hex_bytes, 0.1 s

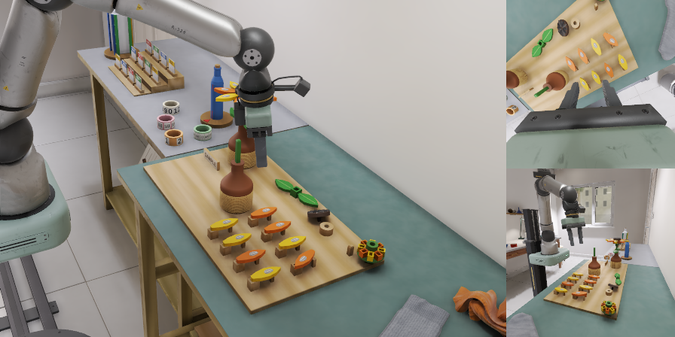R 43 562 986, 12 99 7, 5 6 -100, 44. Base. Camera 816, 2 52 85, 100 -5 0

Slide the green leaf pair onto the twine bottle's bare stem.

8287A583D80181C70C99C800800800
